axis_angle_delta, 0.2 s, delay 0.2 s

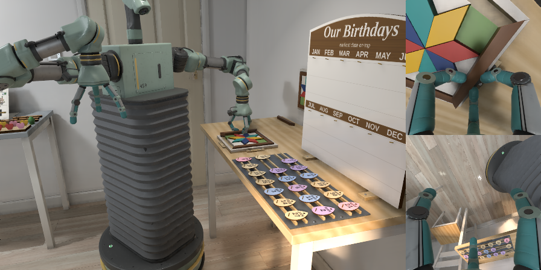R 275 -353 258, 0 0 -100, 0 100 0, 142, tips 0 -82 147, 71 41 147, -71 41 147. L 328 356 23, -1 0 -100, -91 -42 1, 26, tips 0 22 132, 19 -11 132, -17 -9 132. Base. Camera 1110 -810 468, -63 71 -31, 75 66 -4

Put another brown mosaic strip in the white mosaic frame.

right position: 0.0 0.0 0.0; rotation: 0.69 0.71 -0.11 0.1
left position: -0.1 0.0 -0.2; rotation: 0.01 0.15 0.99 0.5; gripper: 2.3; thumb: 0.0 0.0 0.0; index: -0.3 0.1 -0.1; middle: 0.1 -0.1 0.0
base: 0.0 0.0 0.0
